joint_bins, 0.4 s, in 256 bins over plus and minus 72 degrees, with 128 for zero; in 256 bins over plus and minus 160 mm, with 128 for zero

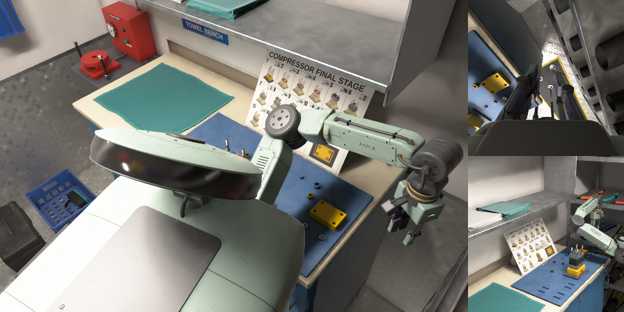R joints -5 114 67 105 -121 -104 -65, 464 -341 152, -1 1 -100, -70 -71 0, 30. Torso joints 617. Base. Camera -122 -277 912, 59 40 -70, 48 -87 -9

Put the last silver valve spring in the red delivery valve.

126 118 141 119 144 133 140 64 127 128 128 128
